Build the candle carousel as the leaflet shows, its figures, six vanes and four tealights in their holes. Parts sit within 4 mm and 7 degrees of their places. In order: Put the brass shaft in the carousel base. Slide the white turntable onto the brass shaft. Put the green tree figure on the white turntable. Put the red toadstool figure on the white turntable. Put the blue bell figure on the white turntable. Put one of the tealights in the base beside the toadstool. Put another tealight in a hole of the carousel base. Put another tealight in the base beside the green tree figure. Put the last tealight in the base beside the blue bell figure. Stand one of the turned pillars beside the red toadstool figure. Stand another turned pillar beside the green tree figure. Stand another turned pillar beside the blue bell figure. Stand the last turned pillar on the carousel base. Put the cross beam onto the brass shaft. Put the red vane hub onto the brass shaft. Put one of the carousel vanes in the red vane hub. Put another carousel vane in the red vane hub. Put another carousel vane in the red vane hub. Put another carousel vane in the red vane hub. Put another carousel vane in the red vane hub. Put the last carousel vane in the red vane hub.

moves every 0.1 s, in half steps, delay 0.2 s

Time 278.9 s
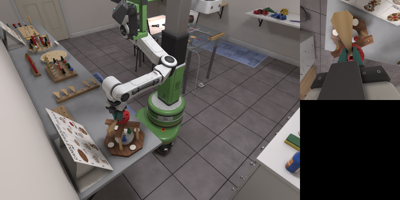C541 R457687414500600506407498536019e519631462

R494480501
R492470501
R487468507500502498500e508478499
R476470518500506498500e508478499
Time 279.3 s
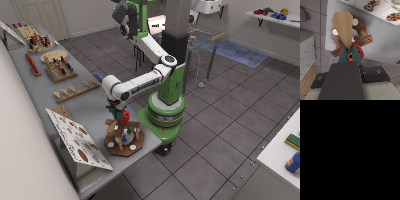C541 R456685414500600506407498536017e519630462

R459478534500514500511e502486498
R440492552500524500500e496498496
R426506569500536500500e485506491
R415518582500548500500e479512488
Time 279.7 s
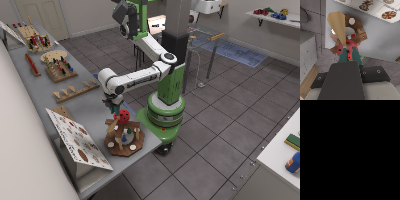C541 R452678418500600506409498541017e518626460

R412524590500558500500e470514485
R412530592500562500500e464516483
R414534592500562500500
R416536594500562500500
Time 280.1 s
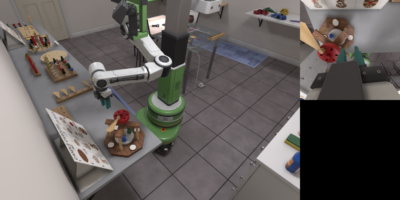C541 R436680435502600504427499569028e510628455

R418540594500562502500
R418542594500560502500e440518483
R418542594500560500500
R418542596500560500500
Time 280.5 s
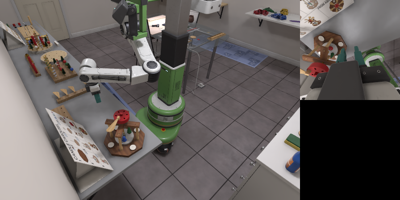C541 R419687454504600503465499594028e495633450

R420544594502558500500
R418544592500556502500
R418544592500554502500e410516502
R416544592500554502500e404512509
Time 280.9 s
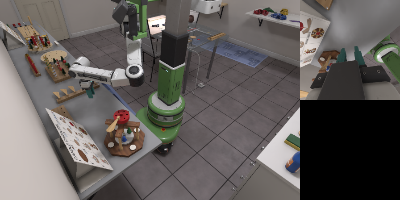C541 R402696474504600501509499600028e474637446

R416544590500550500500e403516517
R414542590500548502500e404516525
R414542590500544502500e405514533
R412542588500540502500e407514541
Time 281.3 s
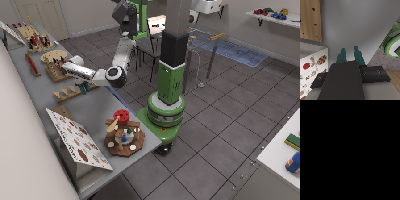C541 R385705494504600499546499589028e448642449

R409540587500534502500e412514546
R407538585500526502500e415512554
R407538583500518502500e419510560
R411538576e429510561
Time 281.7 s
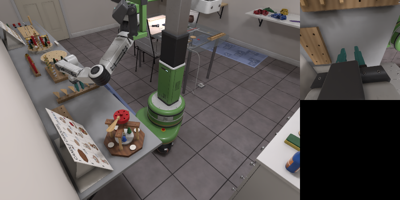C541 R370712511503600498568499573028e423646460

R420536566500502502500
R434534552
R451530535
R470526519
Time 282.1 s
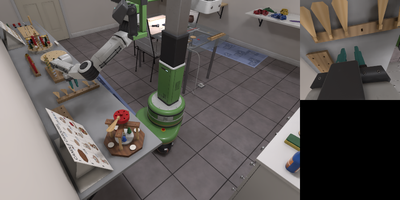C541 R350720530503600498576499564028e404649476

R483520508
R490516503500500500500
R494510499
R496508498
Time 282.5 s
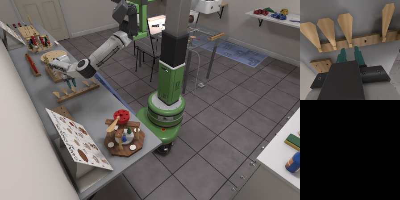C541 R344725535502600498576500565028e400651484

hold
hold
R496504500
hold
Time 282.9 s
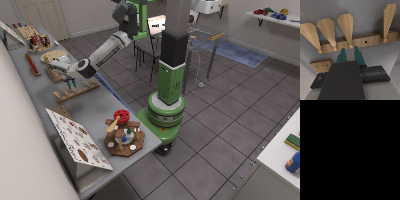C541 R343726535502600498576500565028e400651484

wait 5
R496506500
hold
hold
hold
R496512500
R498522500
R500536500500502498500
R500546500
R498548500e512510495
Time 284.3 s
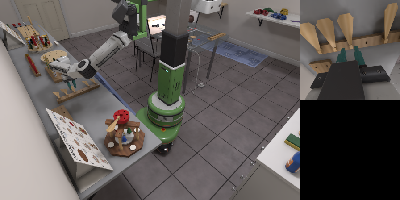C541 R343728535502600498576500565028e400652485

R498544500498500500472
R498532500
R498522500500500498500
hold
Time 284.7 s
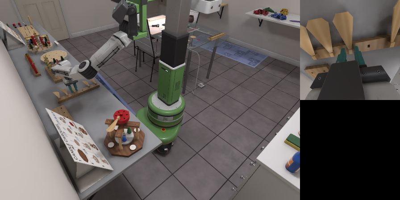C541 R344736535503600497577499564028e400655487

R494506501
hold
hold
hold
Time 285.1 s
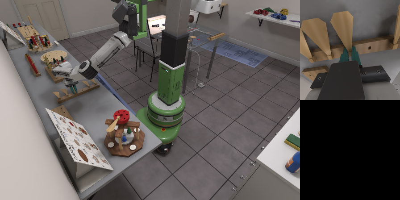C541 R344739535504600497577499564013e400656488

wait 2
R496500500
R496496500
R496490500
R496484500
R500476496
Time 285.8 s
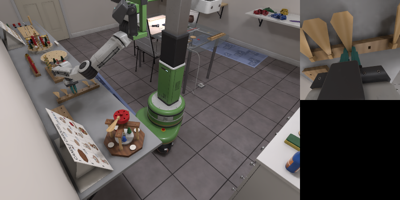C541 R344738535504600497577499564012e400655488

R505470489500496500500
R518464476500486500500
R531458463500476500500
R547452447500462500500e567486418
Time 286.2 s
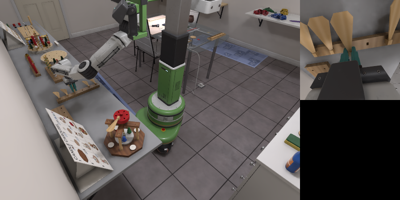C541 R345732534503600497576499565012e401653485

R560446434502450498500e584486412
R572444425502440498500e602490412
R575442423500436498500e613492419
R577444423500436498500e620492427
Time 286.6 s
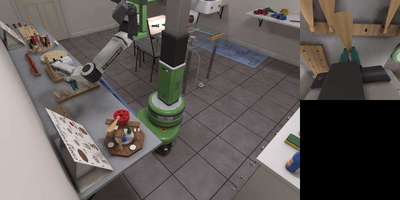C541 R355721523503600498557500582012e412651471

R577444421500436498500e625490436
R577446421500436498500e629490444
R577446421500436498500e632488454
R579448420500436498500e635476458
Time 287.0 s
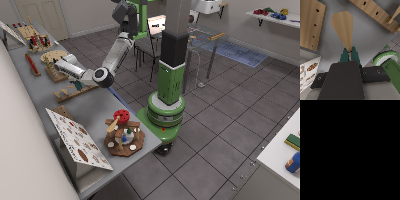C541 R372708506503600500514499599012e433650458

R581448420500436500500e637452459
R581450420500436500500e642456471
R581452420500434498500e643450481
R583454420502434498500e644446493
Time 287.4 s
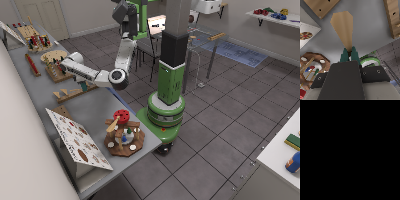C541 R389696489502600502467499595012e456645449

R583454418500434498500e647450505
R583458418500434500500e645468523
R583462418500434500500e638470534
R585464416500432498500e634444534
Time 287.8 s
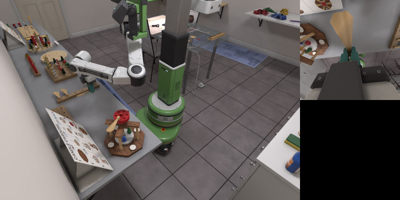C541 R408685472501600503427499568012e482635447

R585468414500432498500e622446541
R585472414498432500500e611468552
R587478414498430500500e600482557
R586482412498428498500
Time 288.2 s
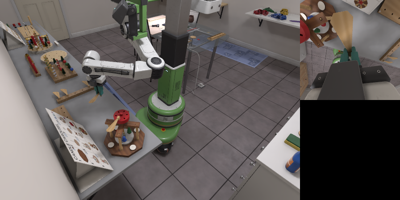C541 R426677454500600503403499525012e505626452

R586488410500430498500
R584498412500434500500
R581508414498440500500e550498542
R571516423498452498500e537500533
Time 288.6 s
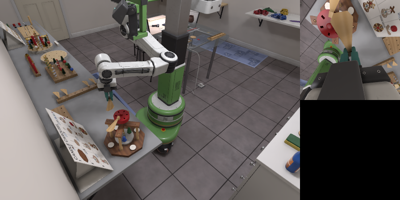C541 R443672438499600502402499480012e520624461

R558522436498466498500e526504526
R538528456498482498500e518508518
R522528474
R507524485
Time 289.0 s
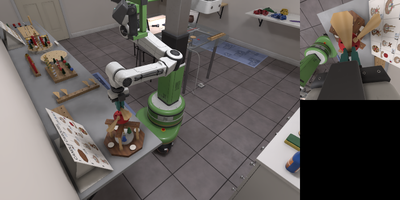C541 R461674419498600501419499441012e526624466

R499520494
R496514500500500500500
R496510500
hold
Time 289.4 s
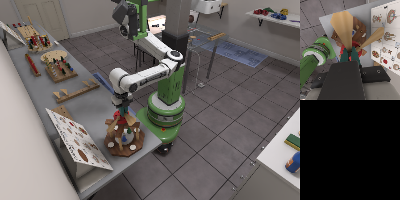C541 R465679415499600500421499439012e527626467

hold
hold
hold
hold
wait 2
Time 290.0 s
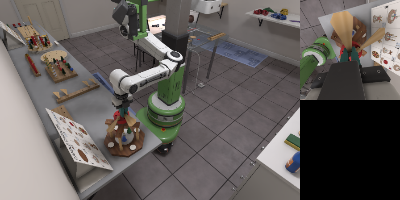C541 R465680415498600500421499439012e527627467

hold
hold
R496502502
hold
hold
R498502500
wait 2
R496504500
R496506500500498502500
R498510500500498504500
R498512500502498504500
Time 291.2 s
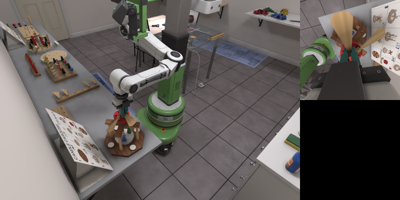C541 R465680415498600500421499439012e527626467

R498516502502498504500
R498518502
R498520500
R496520500
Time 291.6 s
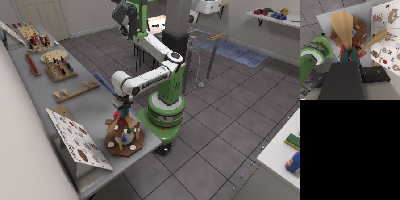C541 R465682416495600502422497437012e527629469

R496520500
R496518500
R496514500
R496510502
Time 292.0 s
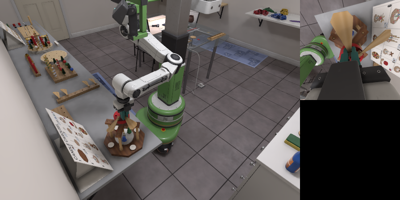C541 R465686415495600502422497437012e527631469

hold
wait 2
R496502500500500500510
R496502500500500500505
hold
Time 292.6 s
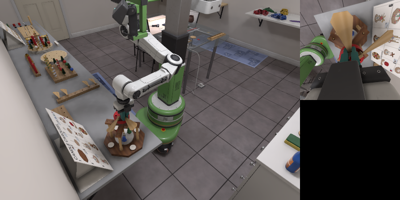C541 R465687416495600502422497437012e527632470

hold
hold
hold
R496500500
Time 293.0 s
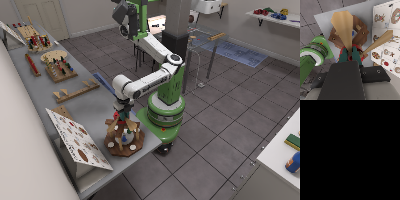C541 R465687416495600502422497437017e527632470

R498492500
R498480502e511482505
R496470504
R489466511500502500500
R478468524500504500500
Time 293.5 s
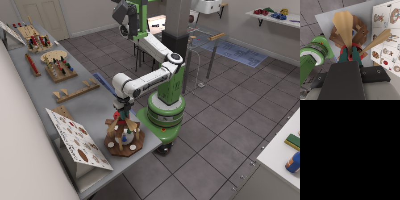C541 R465684416495600502422497437017e528631469

R462478546500512500511
R446492565500524498500e502500502
R431504581502540498500e498502496
R422512593502558500500e489504491
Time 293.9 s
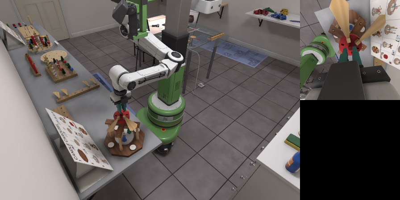C541 R460678423495600502418497443017e528628469

R417518600502572500500e481508486
R415522602500580500500e472510480
R415526602500586500500e461510473
R417530602500588498500e453512468
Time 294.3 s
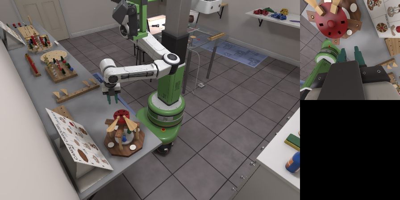C541 R444680443497600504401498484028e523629465

R419532602500588498500e441512465
R419534600502590500500e433512466
R419536600502590500500e421512465
R421538600500590500500e409512468
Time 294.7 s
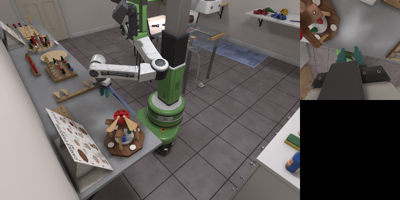C541 R427686464500600504412499547028e508631455

R421540602500588500500e399514473
R423540601500588500500e390516482
R425542601500586500500e385514490
R427542601500582500500e381512499
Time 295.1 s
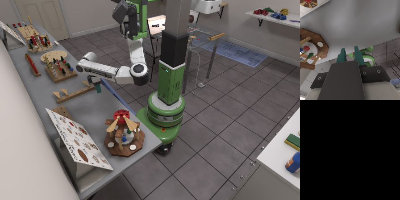C541 R411694486503600503459499591028e483635447

R427544601500580502500e380512511
R427546601500578502500
R427546603500574500500
R429546605500570500500
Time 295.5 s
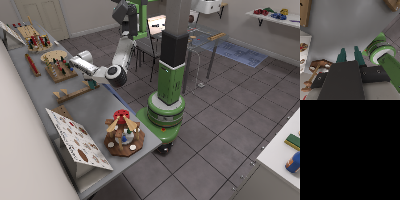C541 R398701505504600500512499599028e451639448

R431546605500564502500
R433546603500554502500e403512561
R433548603500540502500e412514566
R437548600500526502500e426520571
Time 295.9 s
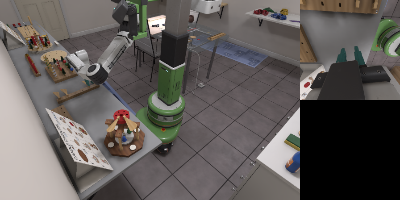C541 R382711530504600498564499577028e422644460

R446546587500514502500e446524565
R456542568500506502500e465520551
R468538549e483516532
R478530528
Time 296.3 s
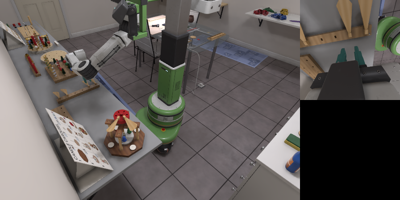C541 R371721549503600497577500564028e403649477

R487524513
R492518503
hold
hold
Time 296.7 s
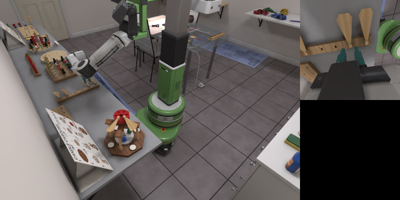C541 R368726555502600497577500564028e399652485

R496504500
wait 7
R496506500
hold
hold
hold
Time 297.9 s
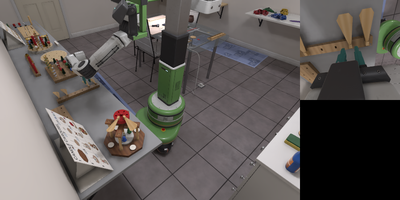C541 R368727555502600497577500564028e400652485

R498512500
R498522502500500498500
R498534502
R496542500500500498500
R498546498
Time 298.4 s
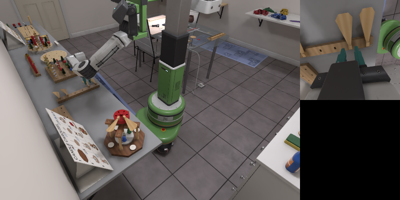C541 R368729555503600497577500564028e400653486

R498542500500500498472
R498530500
R496518500
hold
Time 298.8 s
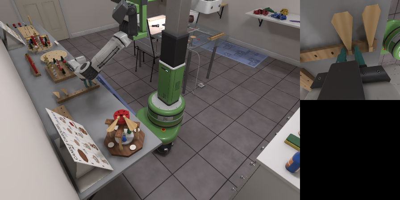C541 R368737555504600497577499564028e401657488

hold
hold
hold
R496506500
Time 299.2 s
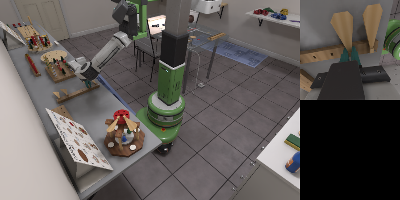C541 R368738555504600497577499564012e402658488

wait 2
R496502500
R496498500
R496490500
R496482500
R497476494500498500500e505478471
R501472488500492500500
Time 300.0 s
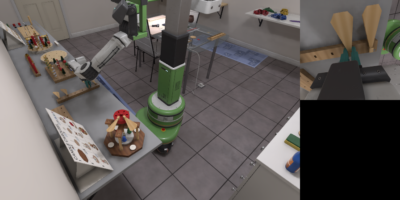C541 R368737555504600497577499564012e402658488

R505466471500480500500
R512460457500464500500
R520454434500444500500
R529450417500428500500
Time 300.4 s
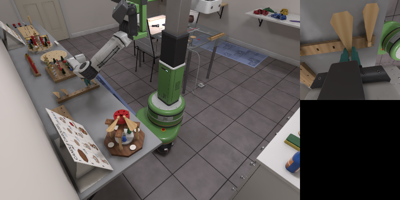C541 R369730552503600498572499569012e403654484

R538448406500420498500e600490411
R543448404498416498500e609488416
R547446403498414498500e622490425
R551446403500414500500e633492434
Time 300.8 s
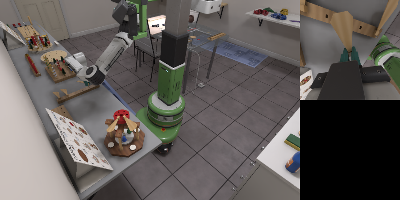C541 R374720538503600500538499592012e417653469

R556450405500416500500e639490443
R558452404498416498500
R560450406498414498500e639478463
R564452408498414498500e641460463
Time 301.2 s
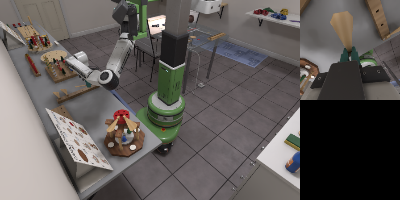C541 R387707514502600502469499595012e441652456

R568454407498416498500e646456473
R568456409500416498500e649444480
R570458411500414500500e650444496
R572460413498414500500e652460514
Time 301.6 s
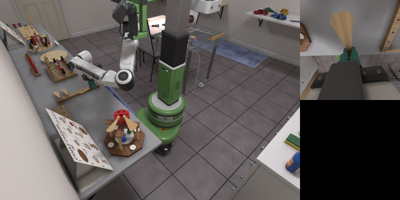C541 R401696494502600502419500559012e466646450

R576462413498416498500e649462527
R578464413500416498500e644444533
R578468413500414498500e637452544
R581470414498414498500e628472557
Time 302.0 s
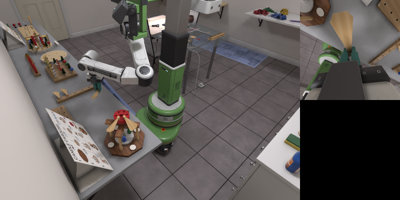C541 R417686475500600502400500500012e492637450

R581474414498414498500e614480562
R583476414498416498500
R584480412498414498500
R585484414498414498500
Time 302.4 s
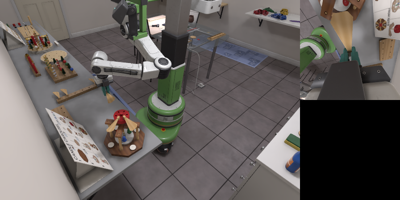C541 R435679457500600501419500441012e514630458

R583490416500416500500e561492555
R579494418500418498500e550492546
R570500427498430498500e537496537
R555508441498446498500e527504530
